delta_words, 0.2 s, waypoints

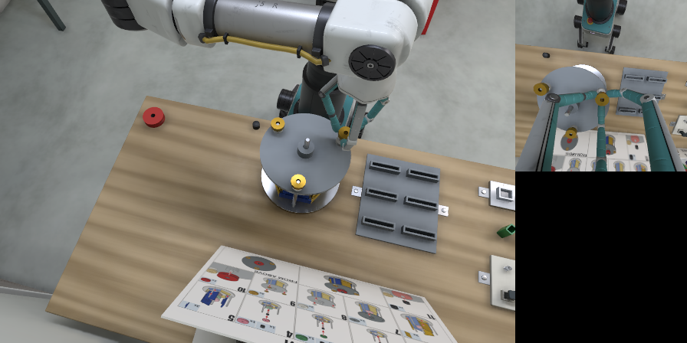R 148 571 336, 0 100 0, 78 0 -63, 22, tips 0 -15 199, 16 9 199, -16 10 199. Camera 738, -3 91 41, 100 3 0

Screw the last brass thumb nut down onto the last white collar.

R left 2 down 4 away 2 close 15t500509497i486491495m513494496
